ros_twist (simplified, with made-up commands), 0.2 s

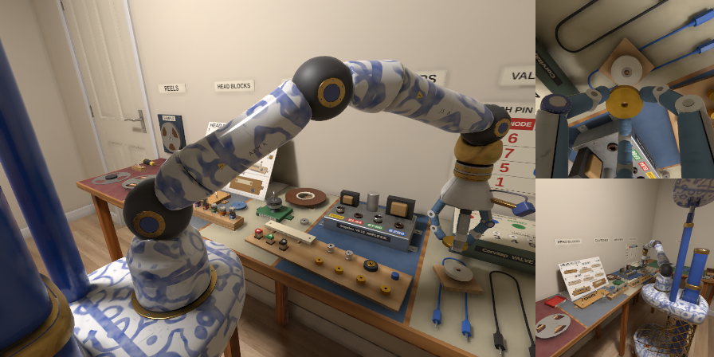R 465 -443 874, 0 0 -100, -55 83 0, 40, tips 0 -29 146, 24 15 146, -24 14 146. Base. Camera -157 -395 1220, 76 55 -35, 57 -82 -4

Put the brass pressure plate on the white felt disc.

twist: {linear: {x: -0.023, y: -0.033, z: -0.059}, angular: {x: 0.00, y: 0.00, z: 0.00}}
gripper: {position: 0.025}
thumb: {thumb_x: 0.000, thumb_y: 0.000, thumb_z: 0.000}
index: {index_x: 0.000, index_y: 0.000, index_z: 0.000}
middle: {middle_x: 0.000, middle_y: 0.000, middle_z: 0.000}
cmd_vel: {linear: {x: 0.000, y: 0.000}, angular: {z: 0.00}}
